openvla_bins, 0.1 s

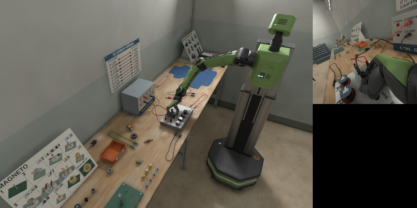R 131 101 1532, 16 96 -22, -98 13 -17, 1, tips 19 34 107, 19 55 107, 6 45 62, -10 43 56. Base. Camera 1059, -1 -79 -61

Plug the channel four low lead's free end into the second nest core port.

129 128 129 129 128 128 0 128 128 128 128 128 128 128 128 128 128 128 128 128 128 128
